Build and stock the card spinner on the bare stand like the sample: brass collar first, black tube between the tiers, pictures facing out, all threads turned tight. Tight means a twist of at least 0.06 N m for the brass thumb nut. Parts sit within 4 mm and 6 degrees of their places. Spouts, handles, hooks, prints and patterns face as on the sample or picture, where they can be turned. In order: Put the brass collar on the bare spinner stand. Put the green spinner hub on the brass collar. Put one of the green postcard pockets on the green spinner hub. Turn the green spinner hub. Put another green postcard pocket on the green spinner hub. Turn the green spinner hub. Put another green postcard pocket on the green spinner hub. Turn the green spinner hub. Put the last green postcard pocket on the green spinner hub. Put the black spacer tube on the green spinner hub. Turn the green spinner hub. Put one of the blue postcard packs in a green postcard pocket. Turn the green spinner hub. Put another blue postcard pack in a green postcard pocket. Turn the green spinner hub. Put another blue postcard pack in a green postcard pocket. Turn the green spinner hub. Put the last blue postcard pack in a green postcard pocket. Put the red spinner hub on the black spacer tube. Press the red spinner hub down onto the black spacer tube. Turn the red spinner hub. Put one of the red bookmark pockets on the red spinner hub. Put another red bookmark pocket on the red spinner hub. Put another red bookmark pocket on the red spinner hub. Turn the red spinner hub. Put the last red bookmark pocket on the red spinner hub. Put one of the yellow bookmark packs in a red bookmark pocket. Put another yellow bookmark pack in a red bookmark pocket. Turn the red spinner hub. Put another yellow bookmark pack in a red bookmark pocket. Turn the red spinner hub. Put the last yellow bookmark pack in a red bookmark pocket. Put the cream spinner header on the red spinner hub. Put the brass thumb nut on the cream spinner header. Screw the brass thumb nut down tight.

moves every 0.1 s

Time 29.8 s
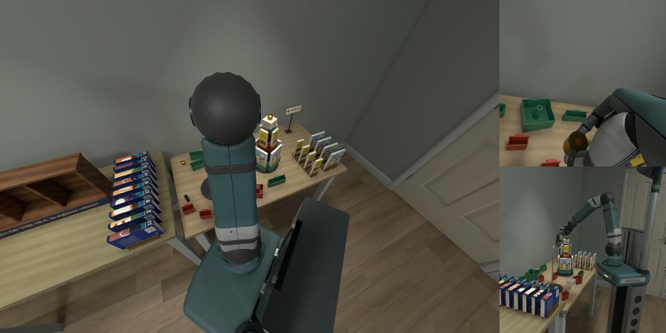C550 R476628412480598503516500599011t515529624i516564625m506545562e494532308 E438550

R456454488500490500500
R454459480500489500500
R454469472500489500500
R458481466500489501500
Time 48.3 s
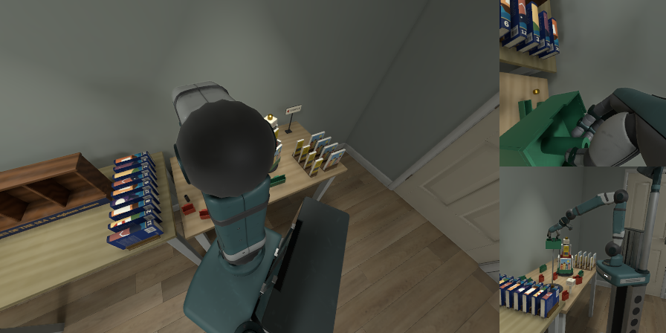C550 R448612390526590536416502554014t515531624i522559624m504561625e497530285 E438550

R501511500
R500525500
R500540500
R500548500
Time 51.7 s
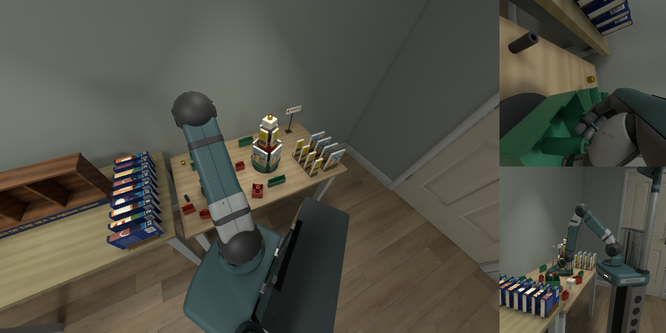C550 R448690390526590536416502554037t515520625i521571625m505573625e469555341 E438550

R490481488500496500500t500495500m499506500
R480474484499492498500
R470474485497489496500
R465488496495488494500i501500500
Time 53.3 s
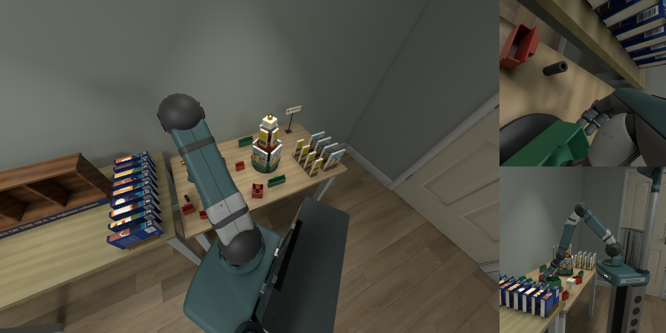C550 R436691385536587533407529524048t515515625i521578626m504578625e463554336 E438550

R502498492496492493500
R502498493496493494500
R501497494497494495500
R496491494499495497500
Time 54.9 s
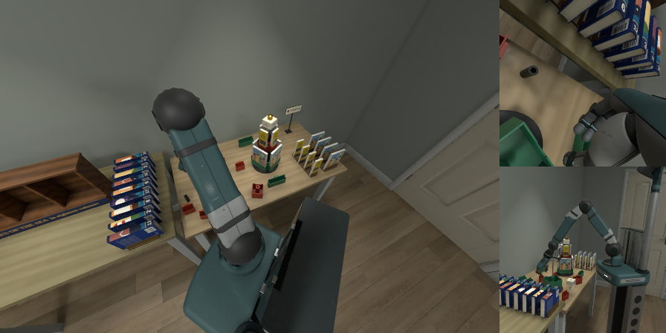C550 R427673395537586534407534517025t515527625i522567626m504567625e466548330 E438550

R492469559503511506500t501508498i499492498m500496499
R500474562504513507500t500501500i499500500m500499500
R508481564505514507500i500502501
R518490565505515507500
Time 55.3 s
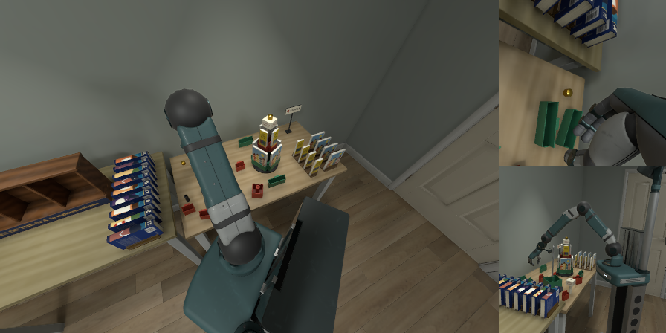C550 R428663421536588532410524536021t515529624i521565626m504565625e468552336 E438550

R525499563505516507500t500498500
R533509560506516507500
R538516555506516507500
R542521551506515507500
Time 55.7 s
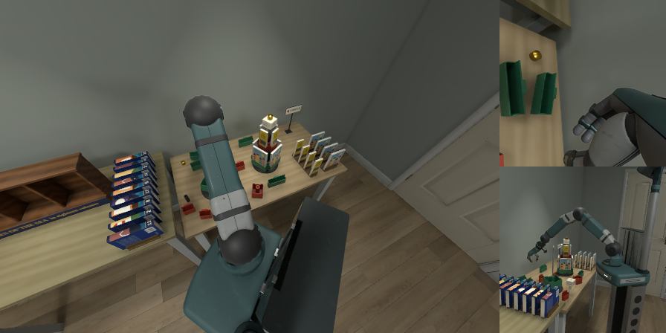C550 R441667445534589529419512558023t515528624i521565626m504565625e472561348 E438550

R544525547506515507500
R547529543506515506500
R549530540507514506500
R551530538507514506500
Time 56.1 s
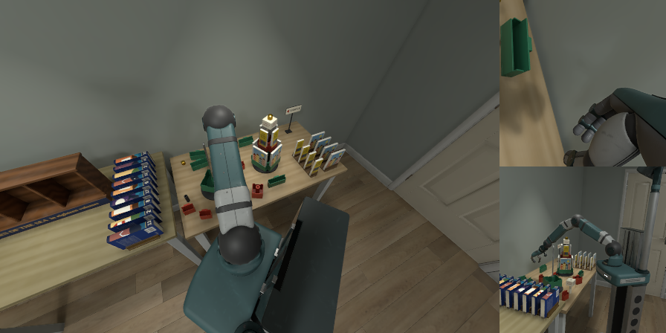C550 R460679464532590529433500574023t515528624i521565626m504565625e479575359 E438550

R552529537507514506500
R553527536507514506500
R553523535507513506500
R549516533507512506500
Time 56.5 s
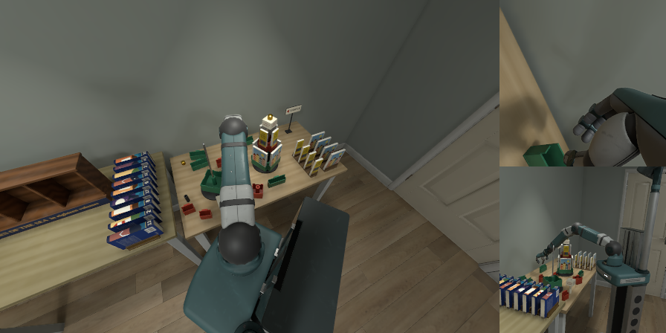C550 R481689479530590531449488585023t515528624i521565626m504565625e488590368 E438550

R542509529507510505500
R530503522506507504500
R519500515504505502500
R510500507
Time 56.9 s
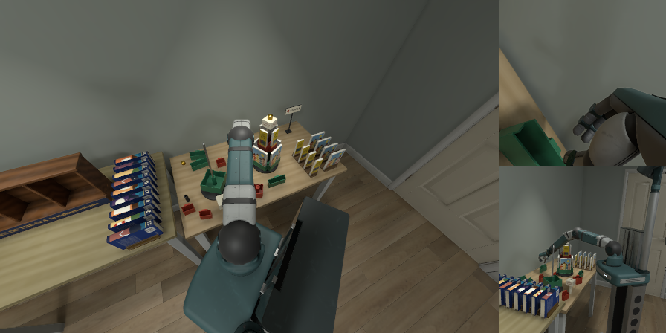C550 R492690488529590534459480589023t515528624i521565626m504565625e494601370 E438550

R504500502
hold
hold
R498508502500500500500
R496517505
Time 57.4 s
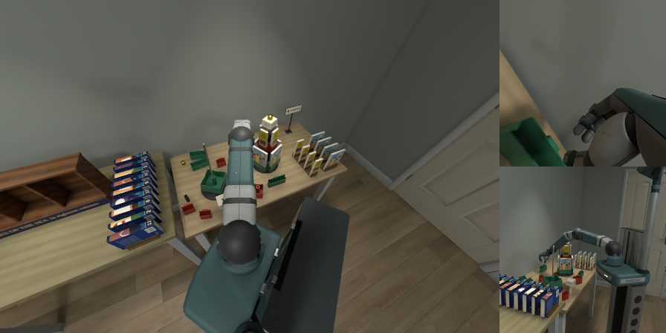C550 R492691489529590534459479589023t515528624i521565626m504565625e494602371 E438550

R496523505
R498522503
R499519501501500500500
R499515500
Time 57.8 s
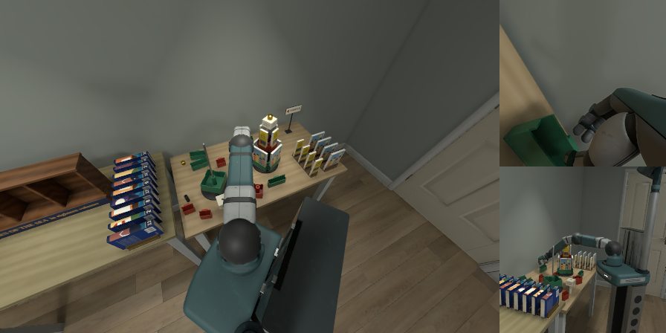C550 R491700490528590534458479589023t515528624i521565626m504565625e493612372 E438550

R499508500
R499502500500500500500
hold
hold
Rt500505500i500494499m500495500
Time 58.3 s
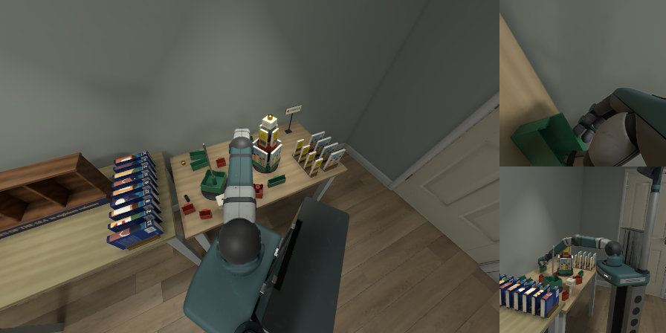C550 R491702490528590534458479588023t515528624i521565626m504565625e493614372 E438550

hold
Ri500495500m500495500
Rt500504500i500496500m500495500
Ri500496500m500495500
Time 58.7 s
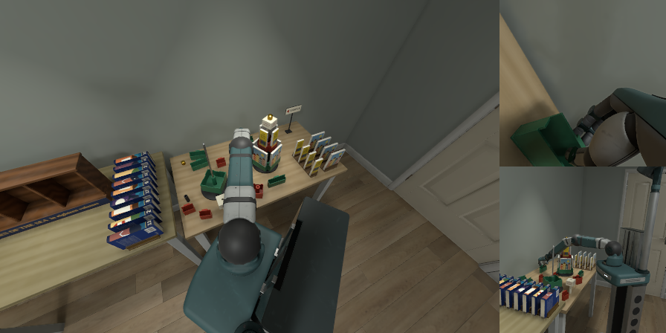C550 R491702490528590534458479588011t515533624i521559625m504559625e493614372 E438550

Rt500504500i500495500m500495500
Rt500499500i500496500m500500499
Rt500502499i500499499m500499499
Rt501508498i499497499m500497499
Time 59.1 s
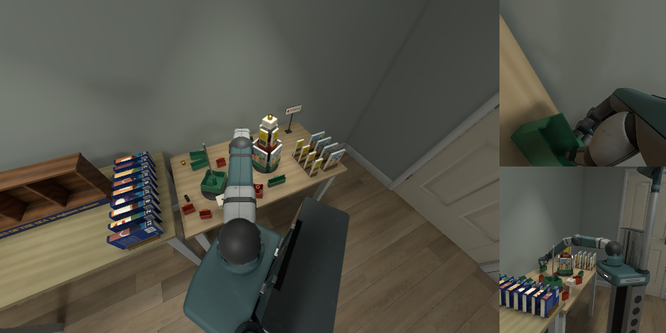C550 R491702490528590534458479588009t515533624i521555625m504557625e493614372 E438550

Rt501513496i499495497m500495498
R500499500t501514496i499493497
R500493500i500492497m501495498
R498485499t501512496
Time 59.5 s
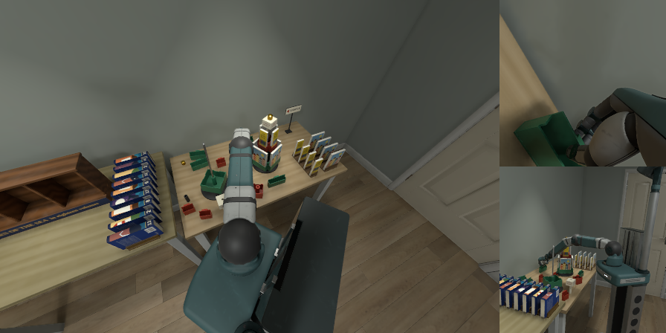C550 R491701490528590534458479589006t515536624i521556625m504556625e493613372 E438550

R489474497500499500500
R477466492500497500500m500495498
R465460487500495500500
R459459482499495501500
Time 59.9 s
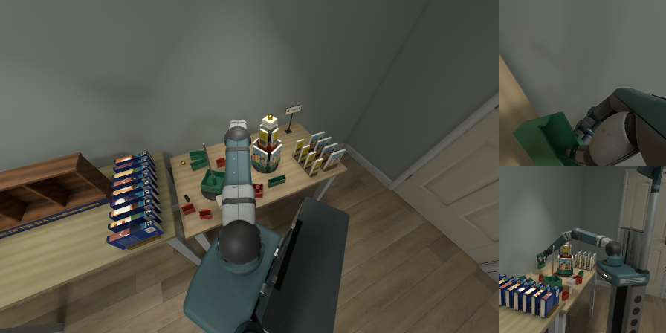C550 R482688487527589536455479587005t516535624i521555625m504556625e490599370 E438550

R456460478499494501500
R458460475499494501500
R460459471499494501500
R462460468499494501500
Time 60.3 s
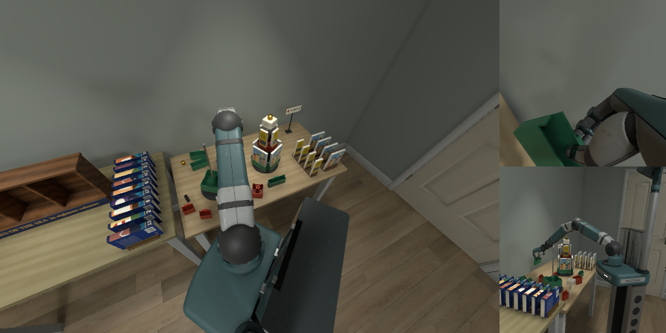C550 R465671476522590537448479583005t516535624i521555625m504556625e483579363 E438550

R463460465499494500500
R465461463499494500500
R467462461499494501500
R469463458499494501500
